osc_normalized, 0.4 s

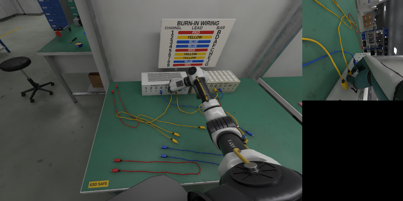R 592 -437 876, 59 -10 -80, 17 99 0, 0, tips 22 39 123, 16 59 125, 7 45 63, -10 43 56, -22 42 51. Base. Head -25 44. Camera 85 -38 1435, 62 -30 -72, -42 -91 2

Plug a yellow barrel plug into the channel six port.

[-0.030, 0.014, -0.003, 0.002, 0.004, -0.137, 1.00, -0.009, -0.001, 0.002, 0.000, 0.000, 0.000, 0.000, 0.000, 0.000, 0.000, 0.000, 0.000, 0.000, 0.000, 0.000, 0.000, 0.000, 0.000, 0.000, 0.000]
